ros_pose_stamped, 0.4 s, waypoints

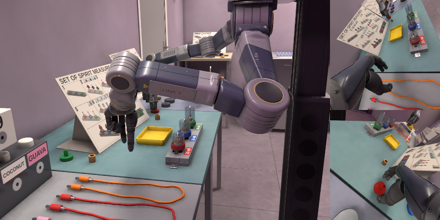R 524 -303 33, 0 0 -100, -17 99 0, 56, tips 15 12 124, 24 82 126, 7 82 125, -10 40 66, -22 40 60. L 393 391 133, 0 1 -100, -50 87 1, 46, tips 15 -16 124, 24 -77 125, 6 -77 125, -10 -40 66, -22 -39 60. Base. Camera 98 1115 447, 24 -93 -28, -97 -24 -4
right_pose: {position: {x: 0.5239, y: -0.3028, z: 0.0334}, orientation: {x: 0.084, y: -0.996, z: 0.000, w: 0.001}}
right_gripper: {position: 0.0555}
right_thumb: {thumb_x: 0.0150, thumb_y: 0.0115, thumb_z: 0.1244}
right_index: {index_x: 0.0239, index_y: 0.0817, index_z: 0.1255}
right_middle: {middle_x: 0.0066, middle_y: 0.0824, middle_z: 0.1253}
right_ring: {ring_x: -0.0098, ring_y: 0.0400, ring_z: 0.0658}
right_little: {little_x: -0.0218, little_y: 0.0395, little_z: 0.0596}
left_pose: {position: {x: 0.3927, y: 0.3909, z: 0.1326}, orientation: {x: -0.258, y: 0.966, z: 0.003, w: 0.001}}
left_gripper: {position: 0.0460}
left_thumb: {thumb_x: 0.0146, thumb_y: -0.0161, thumb_z: 0.1243}
left_index: {index_x: 0.0237, index_y: -0.0774, index_z: 0.1252}
left_middle: {middle_x: 0.0061, middle_y: -0.0769, middle_z: 0.1248}
left_ring: {ring_x: -0.0100, ring_y: -0.0400, ring_z: 0.0661}
left_little: {little_x: -0.0216, little_y: -0.0387, little_z: 0.0597}
base: {forward: 0.0000, left: 0.0000, turn_left: 0.000}

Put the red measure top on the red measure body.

right_pose: {position: {x: 0.5241, y: -0.3035, z: 0.0183}, orientation: {x: 0.084, y: -0.997, z: 0.001, w: 0.001}}
right_gripper: {position: 0.0557}
right_thumb: {thumb_x: 0.0152, thumb_y: 0.0113, thumb_z: 0.1244}
right_index: {index_x: 0.0239, index_y: 0.0819, index_z: 0.1255}
right_middle: {middle_x: 0.0065, middle_y: 0.0819, middle_z: 0.1253}
right_little: {little_x: -0.0216, little_y: 0.0395, little_z: 0.0597}
left_pose: {position: {x: 0.3926, y: 0.3911, z: 0.1326}, orientation: {x: -0.258, y: 0.966, z: 0.003, w: 0.001}}
left_thumb: {thumb_x: 0.0147, thumb_y: -0.0162, thumb_z: 0.1243}
left_index: {index_x: 0.0237, index_y: -0.0775, index_z: 0.1252}
left_ring: {ring_x: -0.0101, ring_y: -0.0401, ring_z: 0.0654}
left_little: {little_x: -0.0213, little_y: -0.0387, little_z: 0.0598}
base: {forward: -0.0002, left: 0.0000, turn_left: 0.000}
